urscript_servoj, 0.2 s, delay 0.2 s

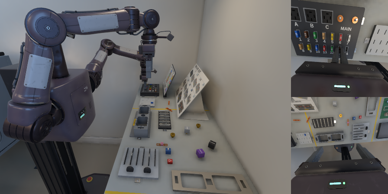R joints 166 -13 -139 70 -21 91 -159, 437 80 355, 0 0 -100, 0 -100 0, 110. L joints -6 123 -21 84 -65 35 88, 362 623 56, 0 -1 -100, 0 -100 1, 4. Torso joints 622. Base. Camera 481 -571 536, -9 90 -43, 100 9 -2
servoj([2.8979, -0.2273, -2.4242, 1.2240, -0.3740, 1.5865, -2.7696]) # right
rq_move(0) # right
servoj([-0.1111, 2.1401, -0.3645, 1.4628, -1.1356, 0.6170, 1.5304]) # left
rq_move(245) # left
set_torso([0.622])
set_base([0.000, 0.000, 0.0000])

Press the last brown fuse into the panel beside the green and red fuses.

servoj([2.8904, -0.2359, -2.4269, 1.2111, -0.3725, 1.5910, -2.7684]) # right
servoj([-0.1407, 2.1034, -0.3568, 1.4580, -1.1107, 0.5847, 1.5401]) # left
rq_move(254) # left
